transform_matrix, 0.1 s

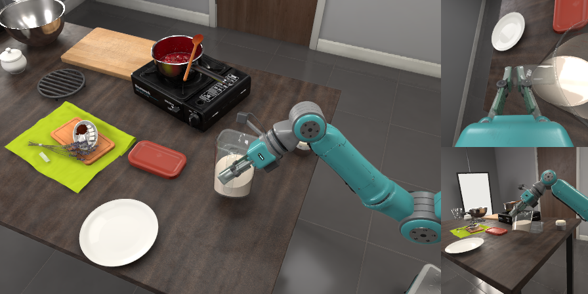R 916 375 964, 46 64 -62, 44 -77 -46, 9. Camera 523 828 1704, 46 -51 -73, -74 -67 0
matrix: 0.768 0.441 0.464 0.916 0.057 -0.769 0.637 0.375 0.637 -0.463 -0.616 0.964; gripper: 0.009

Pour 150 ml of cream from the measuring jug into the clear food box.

matrix: 0.773 0.438 0.460 0.917 0.053 -0.766 0.641 0.373 0.632 -0.471 -0.615 0.965; gripper: 0.000
